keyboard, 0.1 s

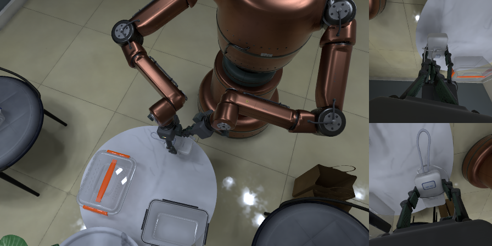R -22 1181 489, 19 98 -5, 29 -1 96, 67. L 18 1095 500, -50 85 17, -51 -13 -85, 2. Camera 1293, 1 90 45, 100 -1 0

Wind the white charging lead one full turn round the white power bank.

R> a1 f8 w1 x12 L> a5 f10 s9 k2 e4 j1 x2
